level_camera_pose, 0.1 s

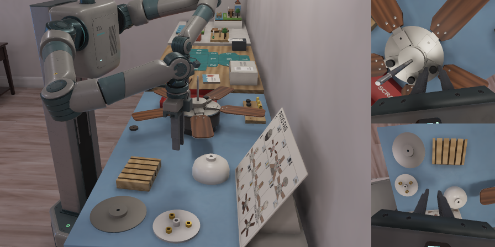R -31 573 1057, 0 100 0, 31 0 95, 28. L -21 631 1549, 0 100 0, -57 0 -82, 33. Base. Camera 771, -1 43 90, 100 1 0
R492643514500600500531500595028 L495658637500600500443500418033 B500500500

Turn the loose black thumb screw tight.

L495658637500600500505500400033
